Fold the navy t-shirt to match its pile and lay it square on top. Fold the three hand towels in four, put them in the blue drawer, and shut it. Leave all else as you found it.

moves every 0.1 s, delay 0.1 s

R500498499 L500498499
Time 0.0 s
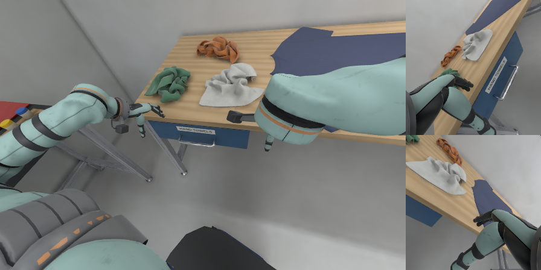C554 R537581301500600500553500585081t513490603i518589604m503590605e589516249 L445594330500600500447500415081t513510603i518411604m503411605e375557265 E533540

R500498499 E491498
E469494
E437489
E405483
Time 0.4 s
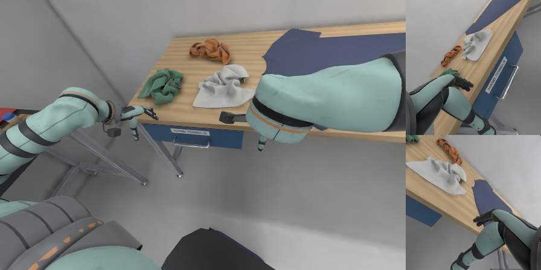C554 R531581303500600500547500588081t513490603i518589604m503590605e587516255 L438594325500600500453500412081t513510603i518411604m503411605e372557255 E529540

E378478
E361475
E357474
E365475
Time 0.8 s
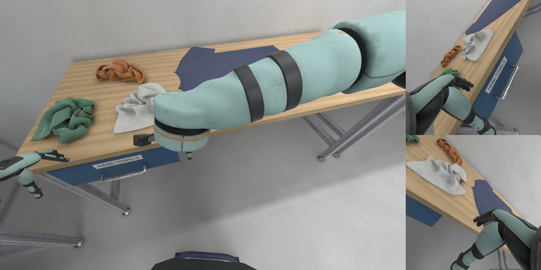C551 R489582305500600500498500600081t513490603i518589604m503590605e562517290 L398595279500600500502500400081t513510603i518411604m503411605e374558185 E499534

E385479
E416485
E451491
hold
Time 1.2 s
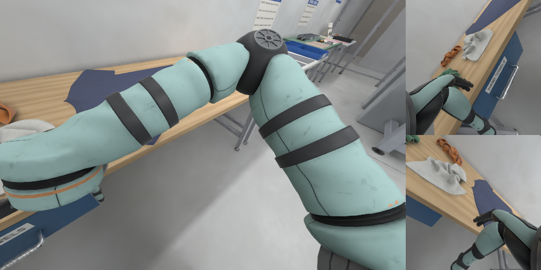C544 R455584289500600500453500589081t513490603i518589604m503590605e526519308 L385597224500600500546500411081t513510603i518411604m503411605e406560130 E471529

hold
hold
hold
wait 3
R502495499e501494497 L502494499e499494500
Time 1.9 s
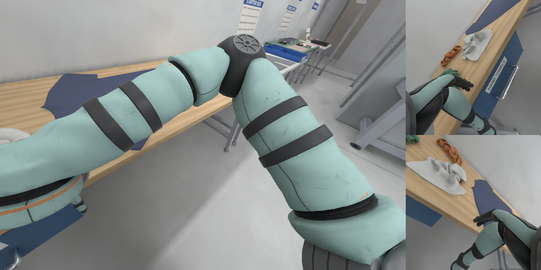C543 R452584286500600500449500586081t513490603i518589604m503590605e522519309 L385598218500600500550500414081t513510603i518411604m503411605e410560126 E468529

R502489499e501484493 L502488499e498487499
R502483499501500501500e503478491 L502483499501500501500e497481500
R502478498e503473489 L502479499e497473499
R503476498e504473489 L502476498e495470501
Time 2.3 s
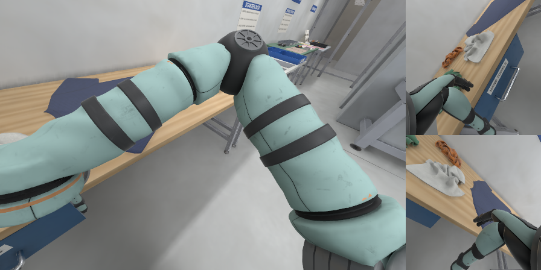C542 R451585288500600501449499586081t513490603i518589604m503590605e522517308 L384598220500600500551501414081t513510603i518411604m503411605e409560127 E468529

R502473500e505471489 L501472500e495470501
R501476501e504473490 L501475501e496472501
R501478501e503476491 L501477500e497474500
R501478500e502477491 L501478499e497474500
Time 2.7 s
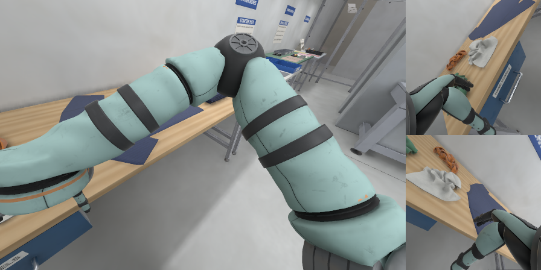C539 R447586294499600501449499586081t513490603i518589604m503590605e520516310 L381600226499600501551501414081t513510603i518411604m503411605e405560132 E468529

R501478499e502477491 L501478499e497473500
R502480499e502479492 L501479500e497474500
R502481500e502481494 L501480500e498477501
R501479501e502480493 L502479500e498476500
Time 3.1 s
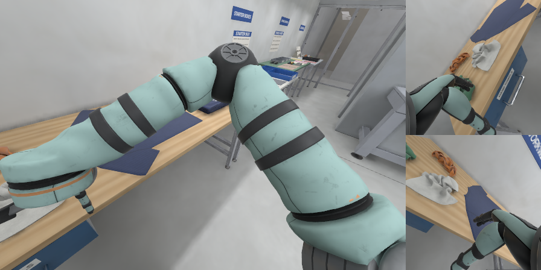C537 R443589299500600501448499585081t513490603i518589604m503590605e518517311 L377602231499600501552501414081t513510603i518411604m503411605e401560137 E468529

R501481500e501481493 L502481500e498476500
R502483499e500482494 L501482500e498478501
R501479500e501479493 L501478500e498475501
R501477500e501477492 L502476499e499472500
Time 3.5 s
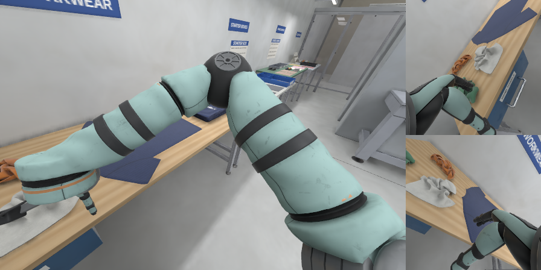C535 R441591304500600501448499585081t513490603i518589604m503590605e516519313 L375605235500600501552501415081t513510603i518411604m503411605e398560141 E468529

R502478500e501479493 L502477499e499474501
R502481500e501481494 L501481500e498477501
R501482500e500482495 L501481500e498477501
R501479500e500480494 L501479500e499475501
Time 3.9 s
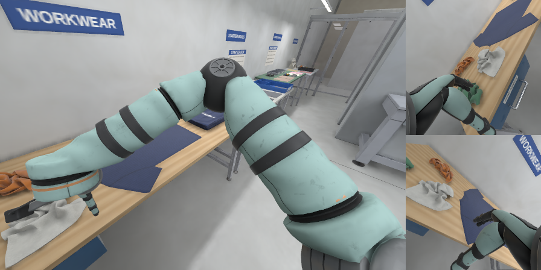C533 R438592308500600501448499585081t513490603i518589604m503590605e514519314 L372606239499600500552501415081t513510603i518411604m503411605e395559146 E468529

R501479500500500500500e500478494 L501478500e499474501
R502480500e500479494 L502479499e499474502
R502480500e500479494 L502479500500500500500e499474502
R502482500e499481495 L501482500e498477502
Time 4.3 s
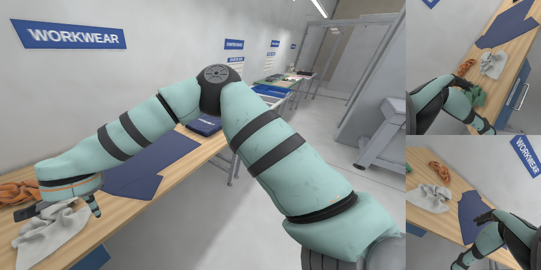C532 R435594312500600501448499585081t513490603i518589604m503590605e513520315 L370608242499600501552501415081t513510603i518411604m503411605e393558149 E468529

R501486501499500500500e498483496 L501486500e498478502
R501492500e497489496 L501491500500500500500e499485502
Re498495497
R501499500
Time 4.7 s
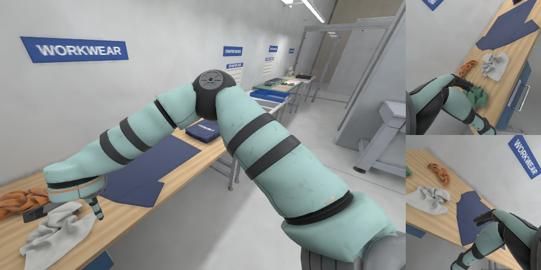C531 R434598314500600500448500585081t513490603i518589604m503590605e511521316 L368611245500600500552500415081t513510603i518411604m503411605e391557152 E468529

L502497500500500500500
hold
hold
R502498499
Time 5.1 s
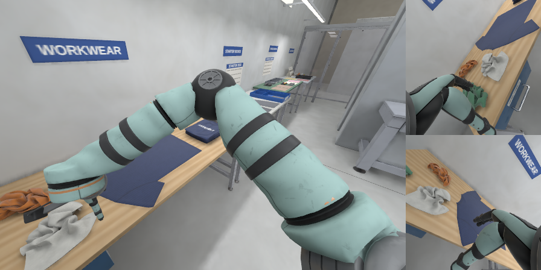C531 R434598314500600500448500585081t513490603i518589604m503590605e511521316 L368611245500600500552500415081t513510603i518411604m503411605e391557152 E468529

R502500495497501501500
R502506488491504502500
R502511479483507504500e501513508 L501498500
R502515468474511506500e504518512
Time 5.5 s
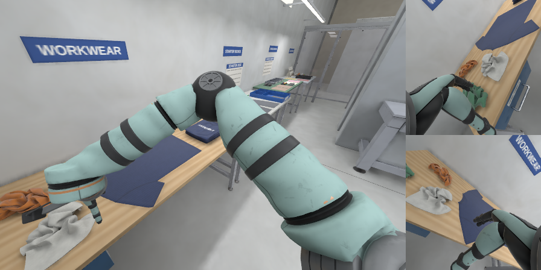C531 R434599312499600493450505587081t513490603i518589604m503590605e511523317 L368611245500600500552500415081t513510603i518411604m503411605e391557152 E468529

R503515458465516506500e506525516
R503511450457522506500e509532519
R501502445449527505500e512537520
R500490445442532502500e516545521
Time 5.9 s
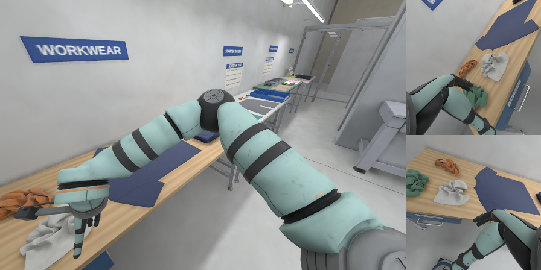C531 R434605292483584448469545584081t513490603i518589604m503590605e514533323 L368611245500600500552500415081t513510603i518411604m503411605e391557152 E468529

R498476451435537498500e520551520
R497463463429541492500e526555518
R497452482423543487500e531559514
R497445505418542483500e537562510
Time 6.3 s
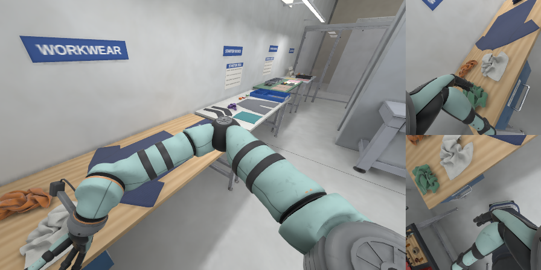C531 R431594270442516420504599516081t513490603i518589604m503590605e522553331 L368611245500600500552500415081t513510603i518411604m503411605e391557152 E468529

R499441532415539483500e541564504
R502441560414536487500e544561498
R509449586416536493500
R521463609421538498500
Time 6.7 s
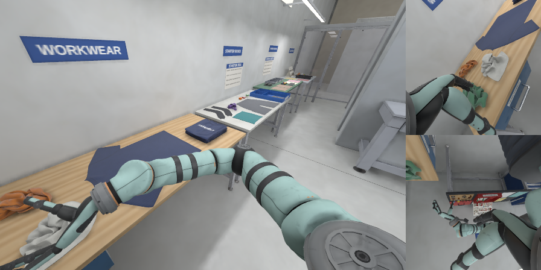C531 R428568285406469487499541409081t513490603i518589604m503590605e539577334 L368611245500600500552500415081t513510603i518411604m503411605e391557152 E468529

R538483621427540501500
R555507622433541500500e545544477
R570529611438540498500e542539474
R581546591443538496500e541534472
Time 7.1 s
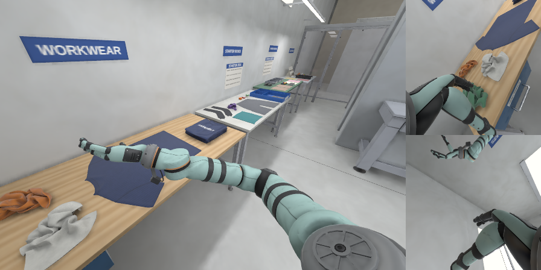C531 R443561338422504562447443437081t513490603i518589604m503590605e559595328 L368611245500600500552500415081t513510603i518411604m503411605e391557152 E468529

R588555568447534495500e539528470
R590559545452530493500e537522470
R590557524456527491500e535516471
R586552507460524491500e533511472
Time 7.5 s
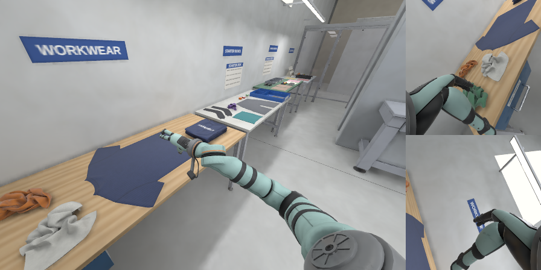C531 R480587369459565564431432524081t513490603i518589604m503590605e578606315 L368610245500600500552500415081t513510603i518411604m503411605e390557152 E468529

R580543494466520490500e530506474
R572535486471516490500e527503476
R563526482475513490500e524500479
R555519480479510491500e521497483
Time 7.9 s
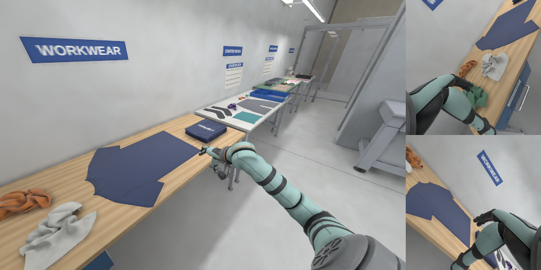C531 R516608367483594530439467572081t513490603i518589604m503590605e592610303 L368610245500600500552500415081t513510603i518411604m503411605e390557152 E468529

R546513480483507492500e519496485
R537509483487505493500e515496489
R528504487491504494500e511496492
R518502491494503495500e507496496
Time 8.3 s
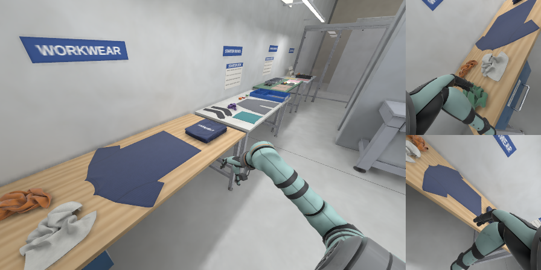C531 R536615358496600506446493584081t513490603i518589604m503590605e600609296 L368610245500600500552500415081t513510603i518411604m503411605e390557152 E468529

R509500495e503497499
hold
R500499500499500500500
hold
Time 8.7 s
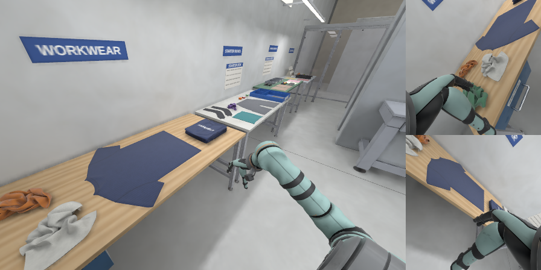C531 R541616356500600500448500585081t513490603i518589604m503590605e602608294 L368610245500600500552500415081t513510603i518411604m503411605e390557152 E468529

hold
R501498499
hold
B502497501
B505491503
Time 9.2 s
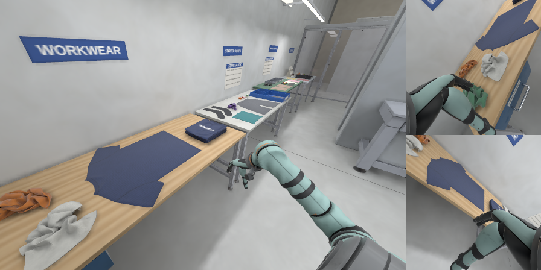C531 R541615356500600500448500585081t513490603i518589604m503590605e602608295 L368610245500600500552500415081t513510603i518411604m503411605e390557152 E468529

B508484506
B512478508
B515472510
B518465513
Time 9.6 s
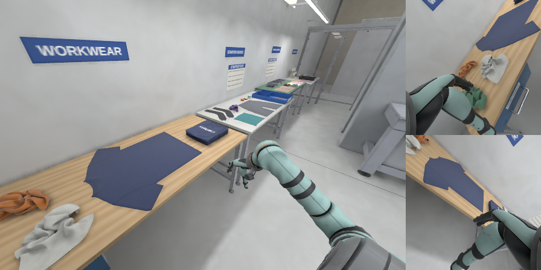C531 R542615356500600500448500585081t513490603i518589604m503590605e602608294 L368610246500600500552500415081t513510603i518411604m503411605e390557153 E468529

B522460515
B525455517
B527450518
B529447519
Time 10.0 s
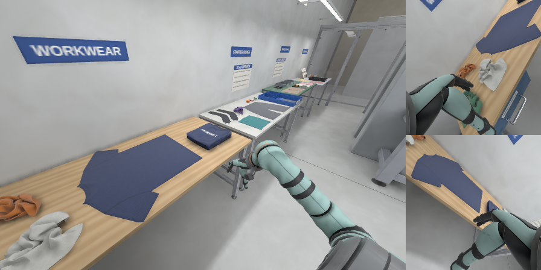C531 R542615356500600500448500585081t513490603i518589604m503590605e601608292 L368610245500600500552500415081t513510603i518411604m503411605e388557151 E468529

B531444521
B532441522
B533439522
B534439522
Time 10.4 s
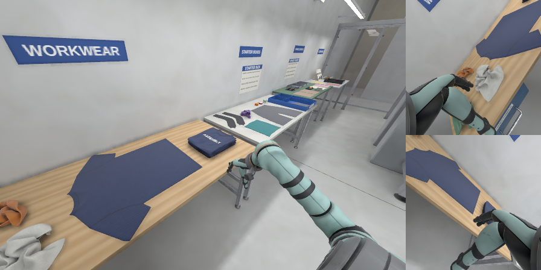C531 R541615356500600500448500585081t513490603i518589604m503590605e600608291 L368610245500600500552500415081t513510603i518411604m503411605e388557150 E468529

B534439523
B533439523
B532440522
B532442521
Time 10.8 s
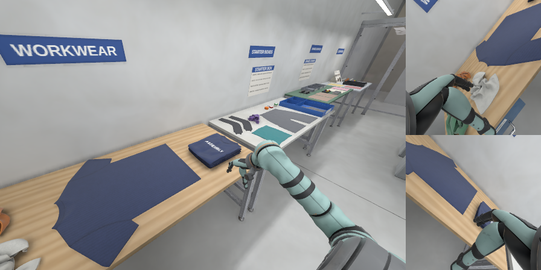C531 R541616356500600500448500585081t513490603i518589604m503590605e600608290 L368610245500600500552500415081t513510603i518411604m503411605e387557150 E468529

B530445520
B528448519
B526452517
B524457516
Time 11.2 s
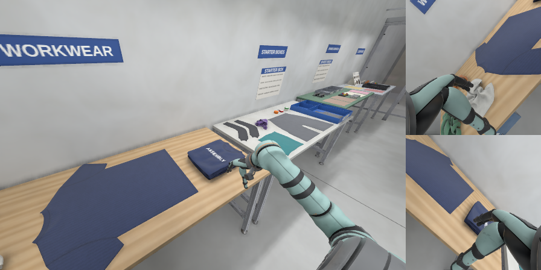C531 R541616356500600499448500585081t513490603i518589604m503590605e600608291 L368610245500600500552500415081t513510603i518411604m503411605e388557150 E468529

B521463514
B517468512
B514474509
B510480507
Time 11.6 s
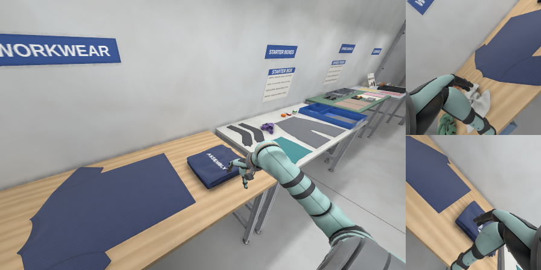C531 R541616355500600499448500585081t513490603i518589604m503590605e601608292 L368610244500600500552500415081t513510603i518411604m503411605e389557150 E468529

B507487505
B503494502
hold
hold
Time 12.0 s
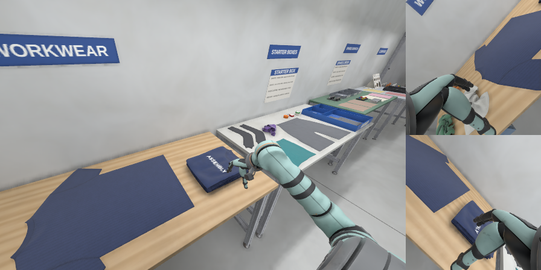C531 R541616355500600499448500585081t513490603i518589604m503590605e601608293 L368610244500600500552500415081t513510603i518411604m503411605e390557151 E468529

hold
hold
hold
hold
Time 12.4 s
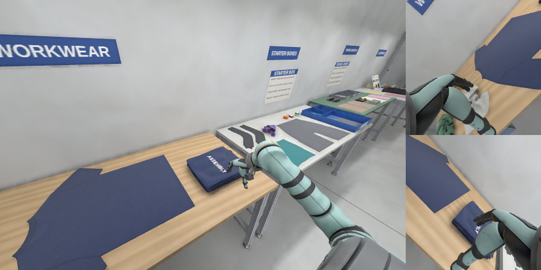C531 R541615356500600500448500585081t513490603i518589604m503590605e602608295 L368610245500600500552500415081t513510603i518411604m503411605e390557153 E468529

E511512
E533539
E561573
E584600
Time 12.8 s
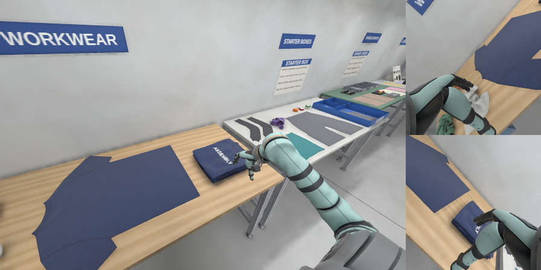C536 R551613353500600500454500589081t513490603i518589604m503590605e607606287 L370608256500600500545500411081t513510603i518411604m503411605e385555162 E473534

E594612
E588604
E565577
hold
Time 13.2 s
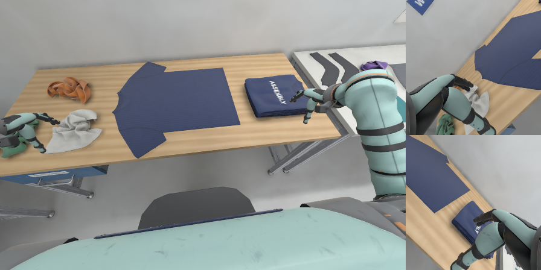C563 R596603331500600500491500600081t513490603i518589604m503590605e623595249 L391598309500600500508500400081t513510603i518411604m503411605e370544217 E495560

hold
hold
hold
hold
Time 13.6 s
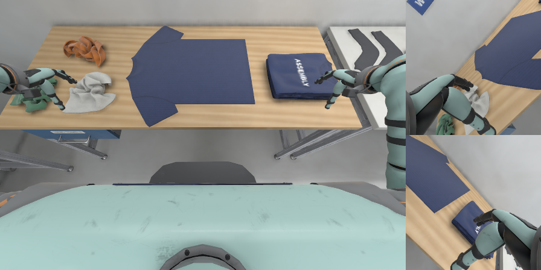C569 R604601325500600500500500600081t513490603i518589604m503590605e624593241 L399596321500600500500500400081t513510603i518411604m503411605e369542230 E500566

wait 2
E494499
E471496
E438491
E408486
E390483
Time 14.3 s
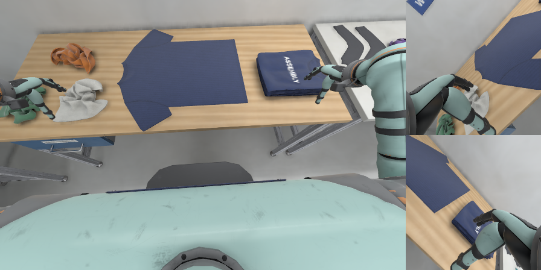C568 R594601335500600500489500599081t513490603i518589604m503590605e622593253 L390596309500600500511500401081t513510603i518411604m503411605e370542215 E494565

E392483
E413487
E447492
hold
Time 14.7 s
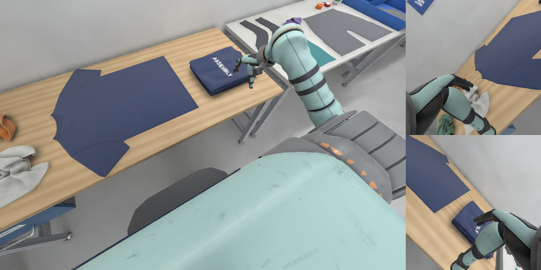C563 R539603362500600500447500585081t513490603i518589604m503590605e601595301 L367597249500600500553500415081t513510603i518411604m503411605e391544157 E468561

hold
hold
hold
hold
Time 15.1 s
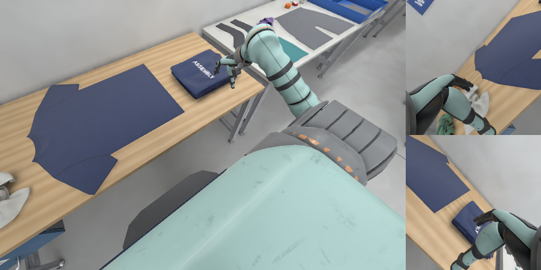C562 R528603364500600500439500580081t513490603i518589604m503590605e594595309 L366598237500600500560500420081t513510603i518411604m503411605e398544147 E463560

hold
E504499
E522496
E552490
E584483
E606479
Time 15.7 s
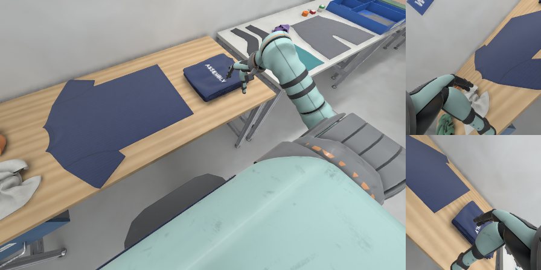C561 R545603360500600500450500587081t513490603i518589604m503590605e604596297 L368598254500600500550500413081t513510603i518411604m503411605e388545161 E470559

E610478
E595481
E563487
hold
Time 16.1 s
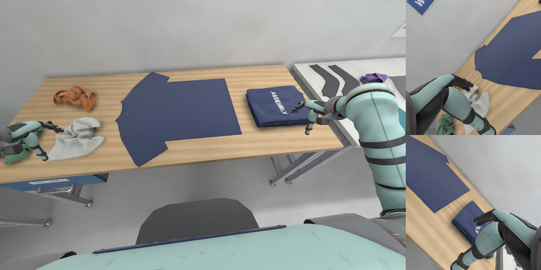C556 R598605328500600500493500600081t513490603i518589604m503590605e623597246 L392600309500600500507500400081t513510603i518411604m503411605e370546217 E496554

hold
hold
hold
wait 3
R500503499e515485494 L500503499e500505500
